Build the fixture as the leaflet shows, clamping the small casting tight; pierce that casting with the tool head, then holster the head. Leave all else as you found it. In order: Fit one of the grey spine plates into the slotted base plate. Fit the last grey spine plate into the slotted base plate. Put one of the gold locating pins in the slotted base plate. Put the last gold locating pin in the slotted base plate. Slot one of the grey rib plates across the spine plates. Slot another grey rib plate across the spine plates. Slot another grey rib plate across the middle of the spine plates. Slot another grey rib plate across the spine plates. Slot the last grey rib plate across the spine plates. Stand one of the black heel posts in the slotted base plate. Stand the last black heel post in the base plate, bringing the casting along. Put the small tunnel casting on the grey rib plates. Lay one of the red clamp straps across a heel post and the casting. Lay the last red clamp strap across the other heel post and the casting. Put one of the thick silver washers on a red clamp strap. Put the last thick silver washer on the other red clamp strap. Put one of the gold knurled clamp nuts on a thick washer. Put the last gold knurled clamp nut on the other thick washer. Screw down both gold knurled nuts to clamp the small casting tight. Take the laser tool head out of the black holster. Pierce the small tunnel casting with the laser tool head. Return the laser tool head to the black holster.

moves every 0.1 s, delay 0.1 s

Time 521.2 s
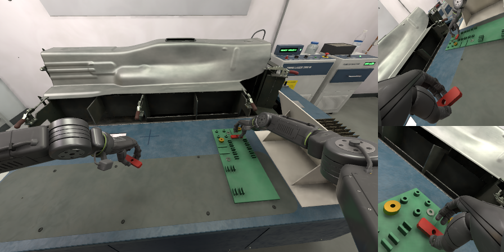C540 R568635393482598504477492597027t512519604i520559605m505559605r492534556l482533550e591570300 L454597324500600500449500414015t513475604i520447605m506448605r492465548l482466543e377546265 E500540

R500507498
hold
hold
hold
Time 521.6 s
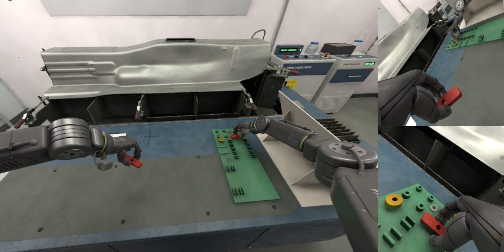C540 R568638393482598504477492597027t512519604i520559605m505559605r492534556l482533550e590571300 L454597324500600500449500414015t513475604i520447605m506448605r492465548l482466543e377546265 E500540

Rt500503500i500497500m500498500
Rt500505500i500494500m500495500
hold
R500499499t500504500i500494500m500495500
Rt500503500i500494500m500495500
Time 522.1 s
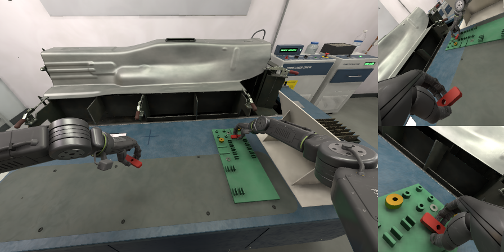C540 R568638393482598504477492597019t512523604i520555606m505555605r492534556l482533550e590571300 L454597324500600500449500414015t513475604i520447605m506448605r492465548l482466543e377546265 E500540

Rt500499500i500498499m500499500
Rt501507498i499496498m500498498r500500499l500500499
Rt502514496i499494498m500496498r500500497l501500498
Rt502519494i499492498m500493497
